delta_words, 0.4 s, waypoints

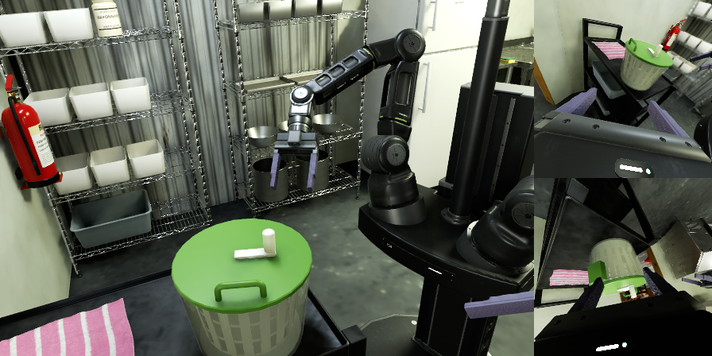R 33 456 858, -19 61 -77, 96 -5 -28, 85. L 267 465 367, -81 48 34, 34 -9 94, 110. Camera 692, -3 45 89, 100 7 0

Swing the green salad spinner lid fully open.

R left 33 up 33 near 66 tipaway 1 ccw 21 tipleft 14 close 56 L right 0
